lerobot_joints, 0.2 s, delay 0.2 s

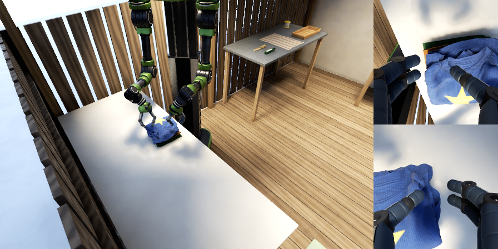R joints -1 2 99 45 -94 44, 561 -98 145, 56 26 -78, 59 -79 16, 32, tips 0 -25 145, 12 24 146, -12 24 146. L joints -9 7 102 33 -83 137, 519 83 156, -7 -7 -100, 54 -84 2, 40, tips 0 28 145, 12 -29 146, -12 -28 146. Torso joints 752. Base. Camera 1595 446 1134, -72 -20 -66, -22 97 -5
{"right_j1.pos": -1.2, "right_j2.pos": 2.2, "right_j3.pos": 99.3, "right_j4.pos": 45.4, "right_j5.pos": -94.2, "right_j6.pos": 44.3, "right_grip.pos": 25, "right_thumb_x.pos": 0.0, "right_thumb_y.pos": -25.1, "right_thumb_z.pos": 145.0, "right_index_x.pos": 11.5, "right_index_y.pos": 24.2, "right_index_z.pos": 146.3, "right_middle_x.pos": -11.5, "right_middle_y.pos": 23.8, "right_middle_z.pos": 146.1, "left_j1.pos": -8.6, "left_j2.pos": 6.8, "left_j3.pos": 101.5, "left_j4.pos": 33.1, "left_j5.pos": -82.8, "left_j6.pos": 136.6, "left_grip.pos": 32, "left_thumb_x.pos": 0.0, "left_thumb_y.pos": 28.4, "left_thumb_z.pos": 144.7, "left_index_x.pos": 11.5, "left_index_y.pos": -29.5, "left_index_z.pos": 146.2, "left_middle_x.pos": -11.5, "left_middle_y.pos": -28.5, "left_middle_z.pos": 146.2, "t1.pos": 752.3, "forward.pos": 0.0, "left.pos": 0.0, "turn_left.pos": 0.0}

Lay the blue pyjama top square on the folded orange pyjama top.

{"right_j1.pos": 0.6, "right_j2.pos": 0.7, "right_j3.pos": 98.9, "right_j4.pos": 48.3, "right_j5.pos": -93.7, "right_j6.pos": 38.5, "right_grip.pos": 20, "right_thumb_x.pos": 0.0, "right_thumb_y.pos": -22.6, "right_thumb_z.pos": 145.4, "right_index_x.pos": 11.5, "right_index_y.pos": 22.0, "right_index_z.pos": 146.4, "right_middle_x.pos": -11.5, "right_middle_y.pos": 21.8, "right_middle_z.pos": 146.2, "left_j1.pos": -8.9, "left_j2.pos": 15.7, "left_j3.pos": 89.1, "left_j4.pos": 34.4, "left_j5.pos": -79.6, "left_j6.pos": 142.1, "left_grip.pos": 31, "left_thumb_x.pos": 0.0, "left_thumb_y.pos": 28.9, "left_thumb_z.pos": 145.3, "left_index_x.pos": 11.5, "left_index_y.pos": -27.8, "left_index_z.pos": 146.2, "left_middle_x.pos": -11.5, "left_middle_y.pos": -28.0, "left_middle_z.pos": 146.3, "t1.pos": 752.3, "forward.pos": 0.0, "left.pos": 0.2, "turn_left.pos": 0.0}
